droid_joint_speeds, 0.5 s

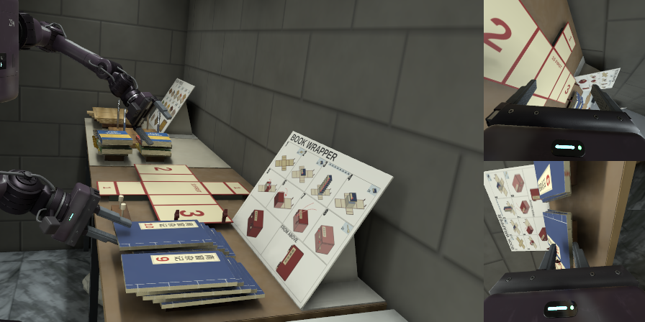R joints 67 82 -124 112 32 -11 -19, 497 -311 70, 86 27 -42, -40 -13 -91, 31. L joints 100 96 -121 123 -18 0 -15, 498 280 179, 68 -46 -57, 48 -32 82, 110. Torso joints 741. Base. Camera 651 -1186 457, 9 97 -24, 99 -6 11

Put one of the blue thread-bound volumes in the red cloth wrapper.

[-0.10, 0.04, 0.00, 0.03, 0.39, 0.15, -0.09, 0.80, 0.00, 0.00, 0.00, 0.00, 0.00, 0.00, 0.00, 0.00, 0.000, 0.000, 0.000, 0.000]
